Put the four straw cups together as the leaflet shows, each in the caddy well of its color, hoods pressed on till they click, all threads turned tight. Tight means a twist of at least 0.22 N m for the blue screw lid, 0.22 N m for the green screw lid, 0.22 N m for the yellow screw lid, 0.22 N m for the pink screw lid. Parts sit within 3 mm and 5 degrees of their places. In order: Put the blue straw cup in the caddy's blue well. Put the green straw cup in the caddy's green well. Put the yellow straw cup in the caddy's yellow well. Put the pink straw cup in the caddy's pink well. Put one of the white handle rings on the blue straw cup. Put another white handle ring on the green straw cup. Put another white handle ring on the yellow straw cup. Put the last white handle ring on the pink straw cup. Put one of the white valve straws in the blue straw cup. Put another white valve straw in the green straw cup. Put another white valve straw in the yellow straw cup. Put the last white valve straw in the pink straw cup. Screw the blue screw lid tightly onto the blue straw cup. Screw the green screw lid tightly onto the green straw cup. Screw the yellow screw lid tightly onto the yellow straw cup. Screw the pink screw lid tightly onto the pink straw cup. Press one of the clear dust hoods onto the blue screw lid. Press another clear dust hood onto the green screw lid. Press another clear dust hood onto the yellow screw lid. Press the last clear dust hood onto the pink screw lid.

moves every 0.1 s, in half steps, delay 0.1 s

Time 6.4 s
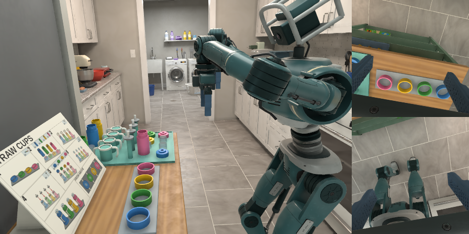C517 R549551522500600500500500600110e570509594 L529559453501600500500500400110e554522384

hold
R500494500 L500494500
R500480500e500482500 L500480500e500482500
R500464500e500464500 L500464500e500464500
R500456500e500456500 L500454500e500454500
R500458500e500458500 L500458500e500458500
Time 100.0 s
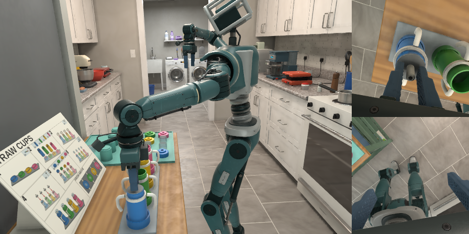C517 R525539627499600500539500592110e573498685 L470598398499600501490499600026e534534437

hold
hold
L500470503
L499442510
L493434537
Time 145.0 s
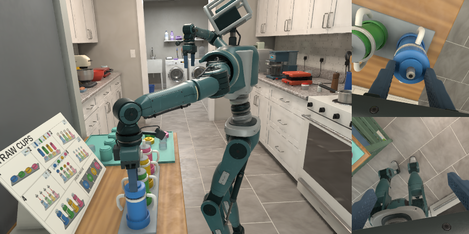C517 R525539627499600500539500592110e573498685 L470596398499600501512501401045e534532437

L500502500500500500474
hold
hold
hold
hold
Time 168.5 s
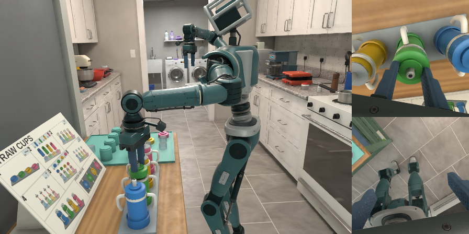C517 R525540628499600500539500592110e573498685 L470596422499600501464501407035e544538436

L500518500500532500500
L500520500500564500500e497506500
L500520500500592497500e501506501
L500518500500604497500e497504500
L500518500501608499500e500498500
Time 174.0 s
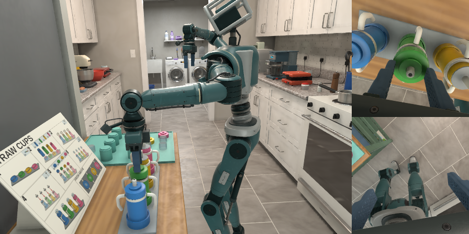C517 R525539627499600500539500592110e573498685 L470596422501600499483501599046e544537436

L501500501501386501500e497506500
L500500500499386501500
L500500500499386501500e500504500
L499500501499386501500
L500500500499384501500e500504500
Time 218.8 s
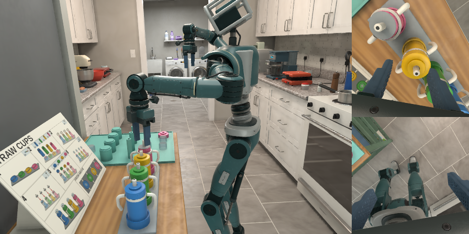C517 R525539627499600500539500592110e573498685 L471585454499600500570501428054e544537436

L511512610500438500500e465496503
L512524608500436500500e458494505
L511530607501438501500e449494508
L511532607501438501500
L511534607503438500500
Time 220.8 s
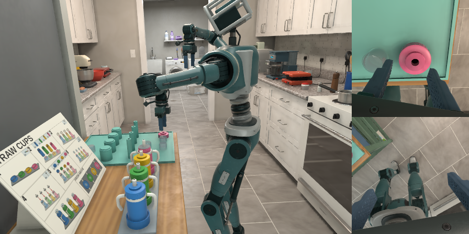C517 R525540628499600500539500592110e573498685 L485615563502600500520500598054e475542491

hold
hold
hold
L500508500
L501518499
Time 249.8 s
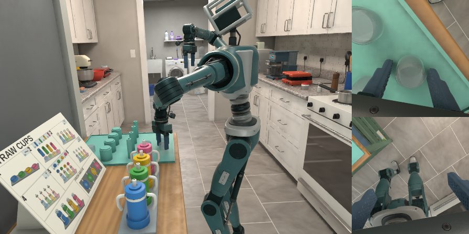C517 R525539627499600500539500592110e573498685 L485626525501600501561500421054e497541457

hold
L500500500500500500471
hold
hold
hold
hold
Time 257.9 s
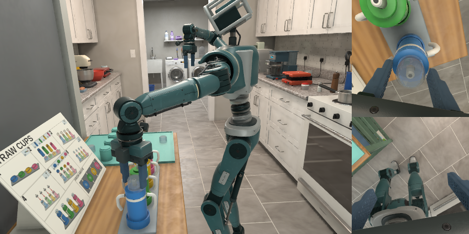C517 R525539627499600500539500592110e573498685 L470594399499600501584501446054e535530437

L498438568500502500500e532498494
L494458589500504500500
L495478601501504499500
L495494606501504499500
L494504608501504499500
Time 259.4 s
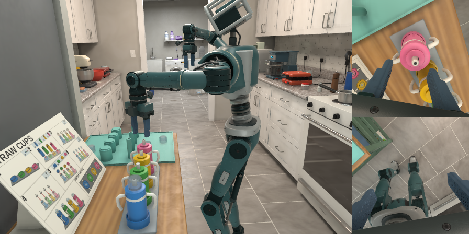C517 R525539627499600500539500592110e573498685 L468587471500600501579500439054e533529438

L494518608501504501500
L494518605503504500500
L494522605503504500500
L495526604500504500500
L496536602500504500500
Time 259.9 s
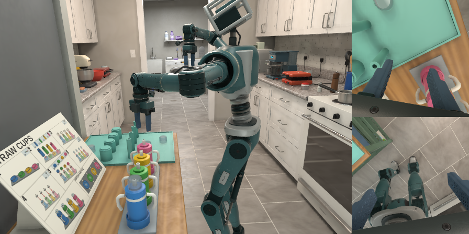C517 R525539627499600500539500592110e573498685 L467592500501600501577500436054e514533444

L495544598500504500500e422520553
L496560588500504500500
L495570574501504501500
L500574548
L500564524
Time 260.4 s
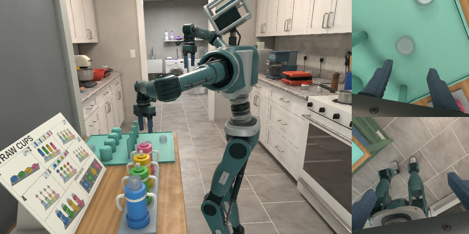C517 R525540627499600500539500592110e573498685 L466606527501600500574499433054e494540458

L499538507
L500512500
hold
hold
hold
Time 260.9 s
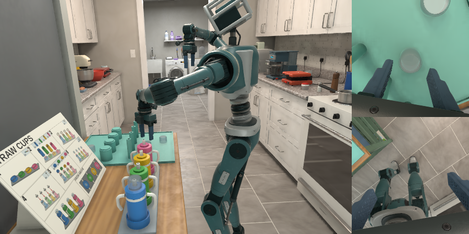C517 R525539627499600500539500592110e573498685 L466615530501600501574500433054e492543461

hold
L499514499
L499530499
L500542500
L500544500
L500534500
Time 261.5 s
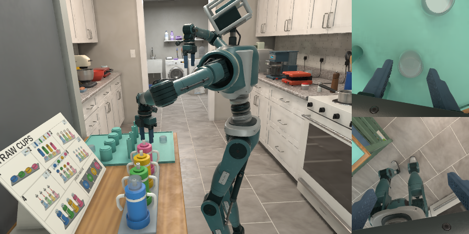C517 R525539627499600500539500592110e573498685 L466620530501600501574500433054e492545462

L500524500
L500512500
hold
hold
L500500500500500500471
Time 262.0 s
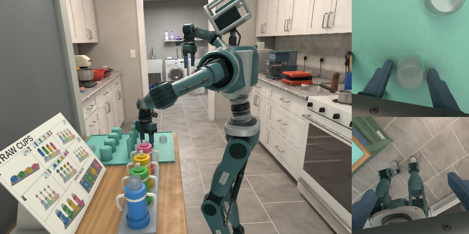C517 R525539627499600500539500592110e573498685 L466626530501600501574500433054e491547463

hold
hold
hold
hold
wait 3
L500470497
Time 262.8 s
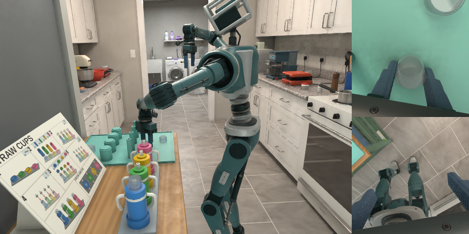C517 R525539627499600500539500592110e573498685 L465626530501600501574500433040e491547463

L498440490
L490420472499500499500
L485416454497500494500
L481424434497500494500
L479438419496500496500
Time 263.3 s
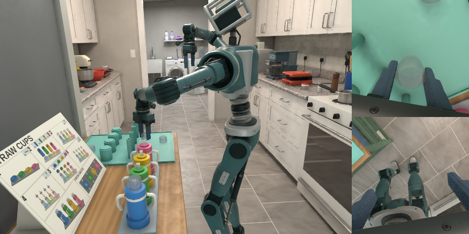C517 R525539627499600500539500592110e573498685 L464611525502600500574499433040e495541458

L478450408494500495500
L480458403494500495500
L482464400494500495500
L487470399493500493500
L492474396493500493500
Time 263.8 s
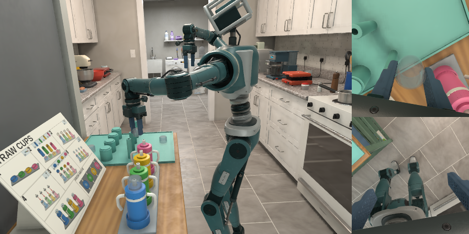C517 R525540627499600500539500592110e573498685 L458597501506600496574493433040e507535448

L495476395494500495500
L501476395494500495500
L505476394493500493500
L508476396493500493500
L513476396493500493500e533496484
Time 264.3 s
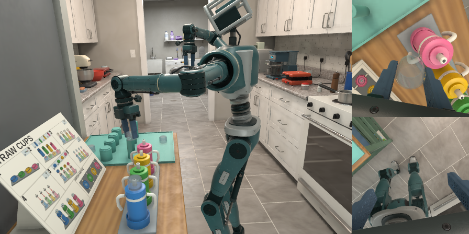C517 R525539627499600500539500592110e573498685 L457590473511599491573485433040e517532443

L518478397494500495500e535498486
L520480397494500495500e532498489
L525482398494500495500e531494490
L529488399494500495500e531496490
L533500401493500493500
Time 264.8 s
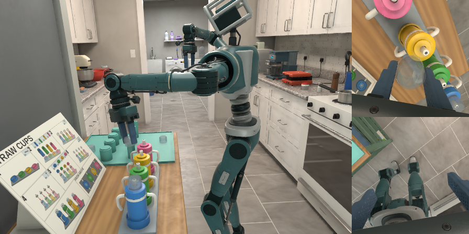C517 R525539627499600500539500592110e573498685 L462585445517598486572478434040e527530439

L534514406494500495500
L526530429496500496500
L518540457497500497500
L508530483
hold
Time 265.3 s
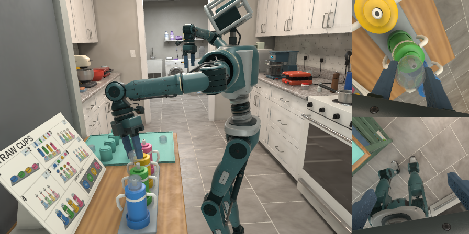C517 R525539627499600500539500592110e573498685 L468589425521596482571473435040e532529438

hold
hold
L499508501
L499516501
L499514501
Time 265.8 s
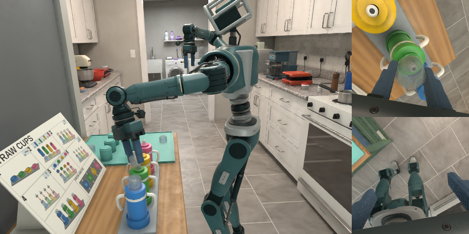C517 R525539627499600500539500592110e573498685 L469593424521596482571472435040e532529438

L500508500
L504504498
L507502495499498501500
L508500494499492501500
L507498493497488503500
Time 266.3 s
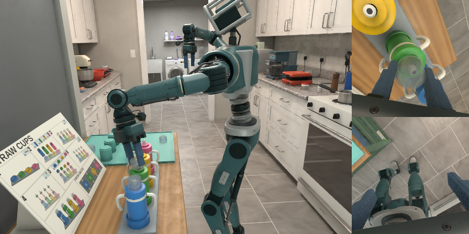C517 R525539627499600500539500592110e573498685 L470594423520596481572472436040e532529438

L504498496500498500500
L503502497501508499500
L500504500501510499500
L500504500501504501500
L499506501512500511500
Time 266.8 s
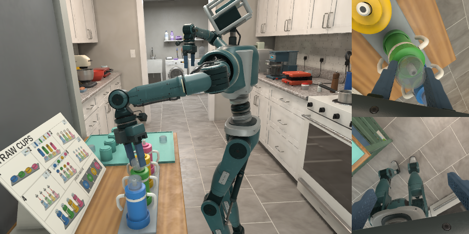C517 R525539627499600500539500592110e573498685 L470594422520596482571473435040e533529438

L499508501521500522500e541506494
L500506500525500528500
L499506501524500527500
L499504501516500518500
L499502501
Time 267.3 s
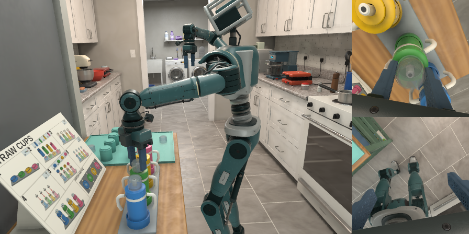C517 R525539627499600500539500592110e573499685 L470596423501600500574500433040e542530436

hold
hold
L500508500
L500516500
L500522500
L499524499
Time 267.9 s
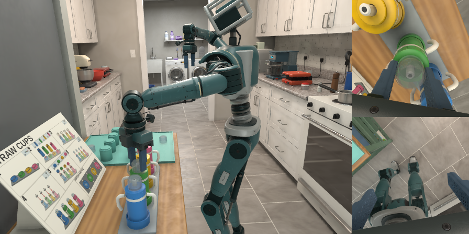C517 R526539628499600500539501592110e573498685 L470596423499600501574502433040e543530436

hold
hold
L500510500
L500500500
L500498500
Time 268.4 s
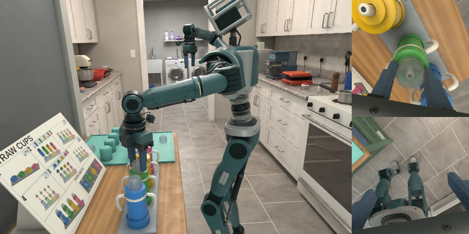C517 R526540628499600500539501592110e573499685 L470597423499600501574501433040e543530436

hold
hold
hold
L500500500500500500514
hold
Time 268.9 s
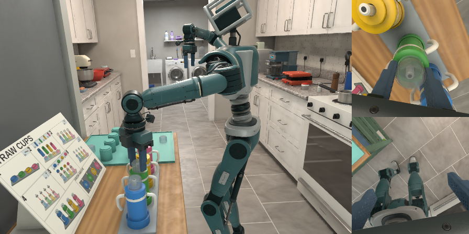C517 R525539627499600500539500592110e573499685 L470596423499600501574501433040e543530436

hold
hold
hold
hold
L499470504
L501442511e508498500
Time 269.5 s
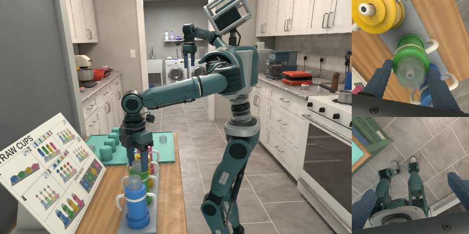C517 R525539627499600500539500592110e573498685 L470596423499600501574501433054e544530436

L505432537e514498499
L507438566e514498499
L509462589e514500499
L509488600
L511508604
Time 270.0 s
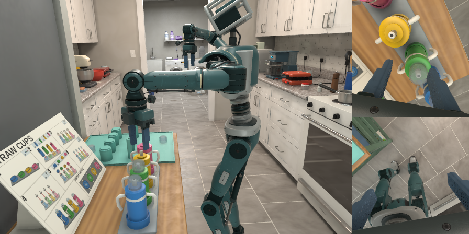C517 R525539627499600500539500592110e573498685 L471582435499600501574501433054e547529436

L512518606
L512524606
L512528603e477508501
L509530603
L509528603
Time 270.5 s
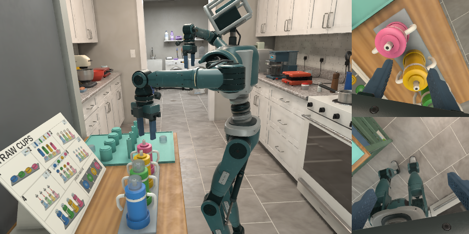C517 R525540627499600500539500592110e573498685 L475586463500600500574500433054e545529436

L511528601
L511530601
L509530603
L512530603
L512528603
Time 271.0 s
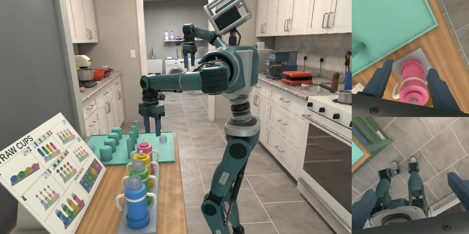C517 R525539627499600500539500592110e573498685 L478593488500600501574500433054e531530438

L512528603
L511530604
L509530603
L511530601e405524563
L511534601
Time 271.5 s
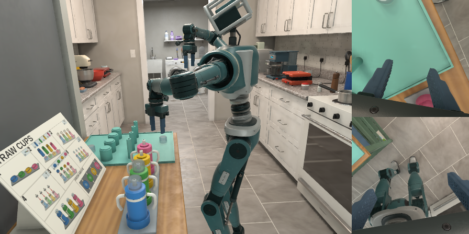C517 R525539627499600500539500592110e573498685 L481602518501600500574500433054e507535448

L509536600
L512540594
L511540577
L507538552
L503524527
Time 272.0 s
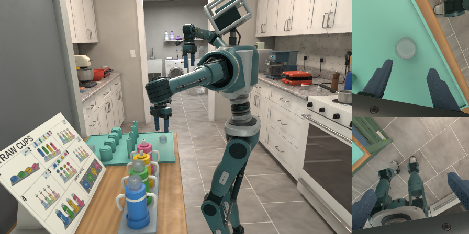C517 R525540628499600500539500592110e573498685 L485612543501600500574499433054e486544469

hold
hold
L500498500
L500502500
L500514500
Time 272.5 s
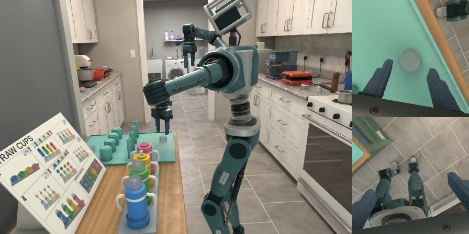C517 R525539627499600500539500592110e573498685 L485615546501600500574500433054e484546472

L499530499
L500540500
L500542500
L500534500
L500524500
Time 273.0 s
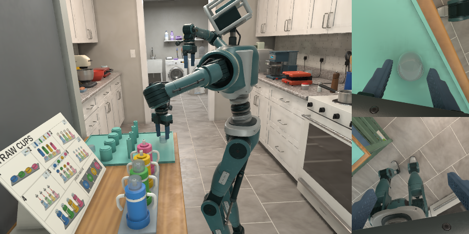C517 R525539627499600500539500592110e573498685 L485622546501600500574500433054e484549473

L500512500
hold
hold
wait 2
L500500500500500500471
hold
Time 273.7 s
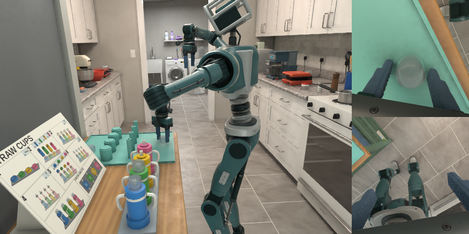C517 R525539627499600500539500592110e573498685 L485626546501600501574500433054e485550473

hold
hold
hold
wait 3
L498472490
L497442476501500501500
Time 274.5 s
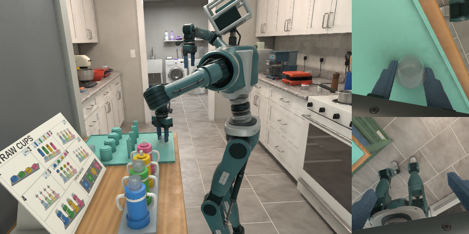C517 R525539627499600500539500592110e573498685 L485626546501600501574500433040e485550473

L493428451503500503500
L491434427503500503500
L487440410504500504500
L488446403505500507500
L490452401505500507500
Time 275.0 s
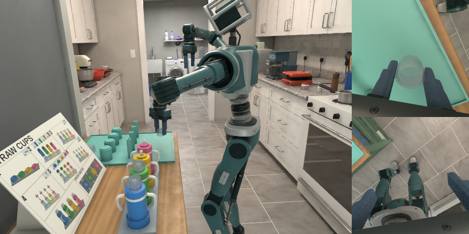C517 R525540627499600500539501592110e573498685 L483609531498600504574504433040e497540456

L488456400503500506500
L487458399504500504500
L487460399506500505500e615476456
L488460397505500507500e612486469
L487460399505500507500
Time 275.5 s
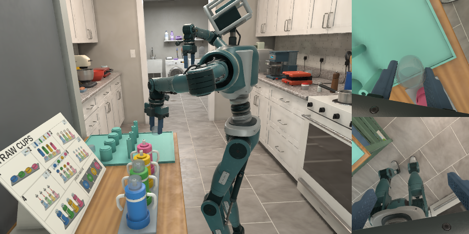C517 R525540627499600500539501592110e573498685 L479597505492599509573512433040e526530439

L487460399506500505500
L488460397506500505500
L488462397503500506500e566502498
L488466397503500506500e550508502
L488472397505500507500e544506502
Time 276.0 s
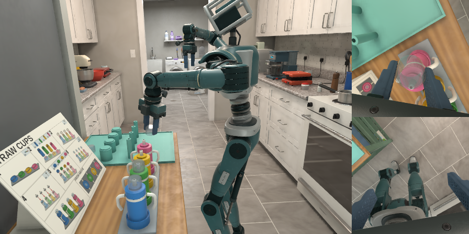C517 R525539627499600500539501592110e573498685 L475586478486598515573520434040e550529436

L486478396505500507500e530504503
L486496396506500505500e517504502
L488518403506500505500e510508501
L492540431e506510500
L497552462500500503500e499512499
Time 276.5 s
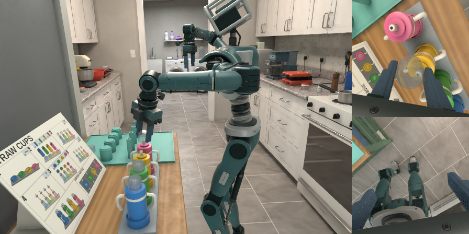C517 R525540627499600500539501592110e573499685 L471584450480596520571528436040e558530437

L496538486
hold
hold
L501500501
hold
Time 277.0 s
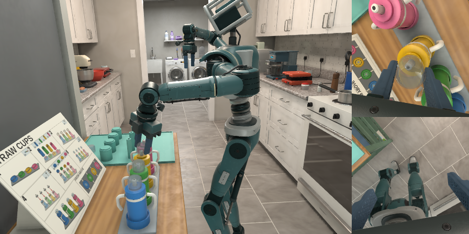C517 R525540627499600500539500592110e573498685 L471591445479596520571529436040e557532437

hold
L501508499
L501516499
L500514497
L499508499
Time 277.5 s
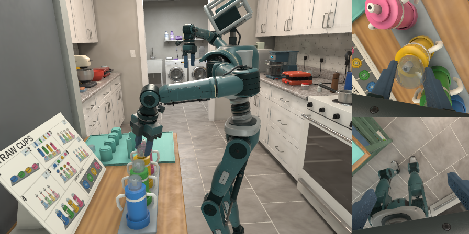C517 R525540627499600500539500592110e573498685 L471593445479596521571529436040e558532437

L497504503
L495502506
L493498507501494499500
L493498507503488497500
L495500506500496500500
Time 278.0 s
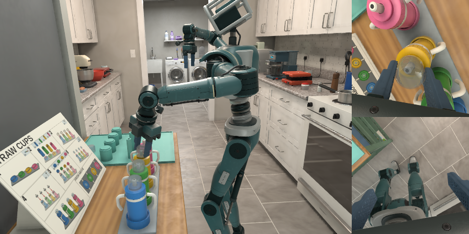C517 R525539627499600500539500592110e573498685 L470593446479596520573529438040e556532436

L497502503497508503500
L500504500499510501500
L501504499499504499500
L500506500489502488500
L500506500479500478500
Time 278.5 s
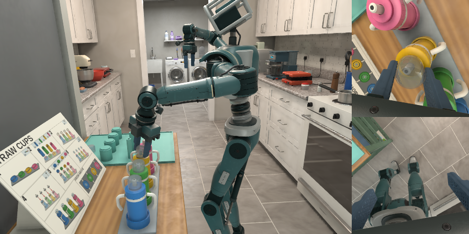C517 R525539627499600500539500592110e573498685 L470594446480596519571528436040e556532436

L500506500473500473500
L501506499476500473500
L501504499485500484500
hold
hold
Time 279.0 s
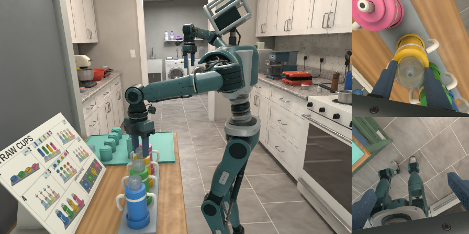C517 R525540627499600500539500592110e573498685 L470596446500600501574501433040e544528436

L500500500500500500500
L500502500
L500510500
L500518500e494508500
L500522500
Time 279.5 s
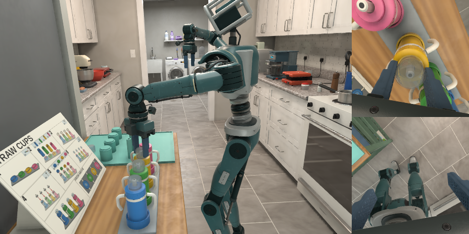C517 R525539628499600500539501592110e573498685 L470596446499600501574501433040e544528436

L500524500
L500524500
L500522500
L500510500
L501500499
L501498499
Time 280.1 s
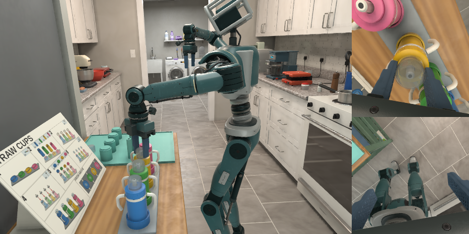C517 R526540628499600500539501592110e573499685 L470596446499600501574501433040e544529436

hold
hold
hold
L500500500500500500514
hold
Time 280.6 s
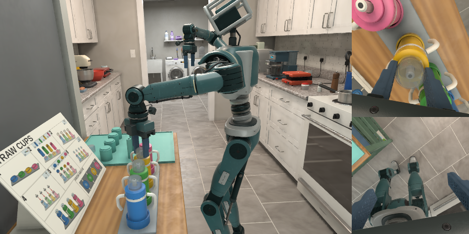C517 R525539627499600500539500592110e573499685 L470596446499600501574501433040e544529436

hold
hold
hold
hold
L499470501
L495442506501496499500
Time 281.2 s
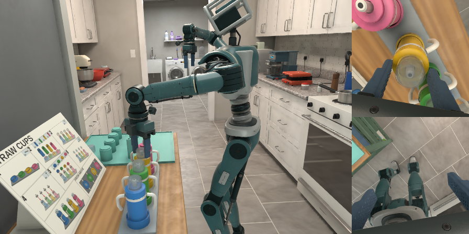C517 R525539627499600500539500592110e573499685 L470596446500600501574501433054e544529436

L476432527503482497500
L454444550504466496500
L437476570507452495500
L429510579507446495500
L426528581508444497500
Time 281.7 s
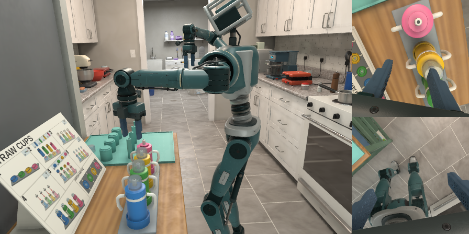C517 R525540627499600500539500592110e573499685 L460583458502600505589501455054e534529437

L425534583510444498500
L423534582508444500500
L425534580508444500500
L425534580509444502500
L423534582509444502500e431514540
